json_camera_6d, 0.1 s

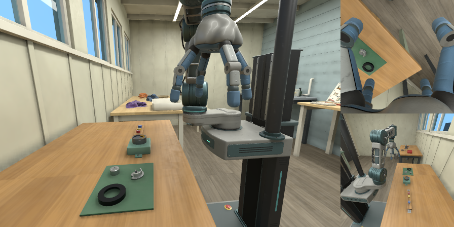R 96 -44 362, 1 98 20, 17 20 -96, 156, tips 0 -87 158, 88 0 158, 0 88 158, -88 0 158. Base. Camera 250, -1 -98 -20
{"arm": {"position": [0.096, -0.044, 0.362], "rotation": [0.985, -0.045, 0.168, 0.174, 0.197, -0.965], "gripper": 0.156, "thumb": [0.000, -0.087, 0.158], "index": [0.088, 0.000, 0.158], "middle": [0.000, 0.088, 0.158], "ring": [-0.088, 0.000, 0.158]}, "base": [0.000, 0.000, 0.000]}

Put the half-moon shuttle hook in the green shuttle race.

{"arm": {"position": [0.059, -0.034, 0.368], "rotation": [0.945, -0.075, 0.317, 0.326, 0.188, -0.927], "gripper": 0.137, "thumb": [0.000, -0.076, 0.157], "index": [0.077, 0.000, 0.157], "middle": [0.000, 0.077, 0.157], "ring": [-0.077, 0.000, 0.157]}, "base": [0.000, 0.000, 0.000]}
